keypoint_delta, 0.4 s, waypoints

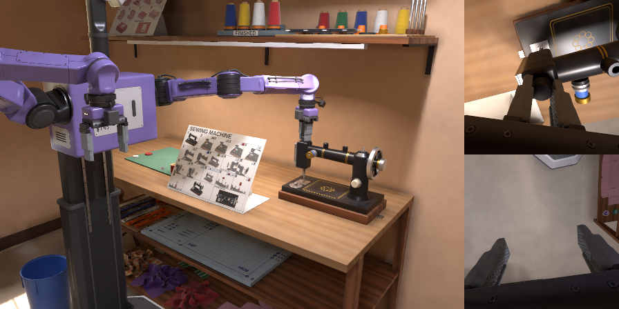R -330 291 987, 0 100 0, 63 0 78, 94. L 301 389 1543, 0 100 0, 42 0 -91, 26. Base. Camera 1445, 0 29 96, 100 -1 0

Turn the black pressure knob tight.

R500500500 L499500500490500522511500476 B500500500
